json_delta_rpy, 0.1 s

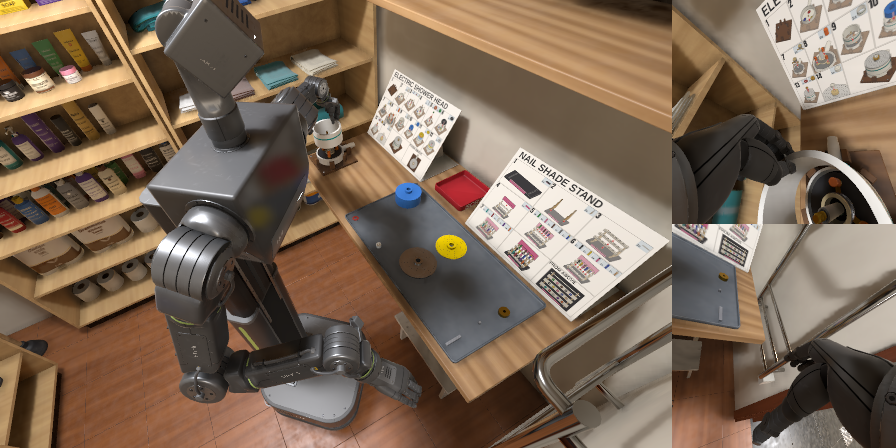R 380 -199 138, 0 0 -100, 100 0 0, 81, tips 13 -10 103, 18 89 104, 3 90 105, -11 90 102, -24 88 86. L -28 748 169, -3 -11 -99, -23 -97 12, 0, tips 12 -33 104, 20 -45 105, 5 -46 105, -9 -35 47, -18 -35 43. Base. Camera 399 -407 925, -26 60 -75, 96 27 -11

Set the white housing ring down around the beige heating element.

{"left": {"position": {"x": -0.3, "y": 0.0, "z": -7.7}}}
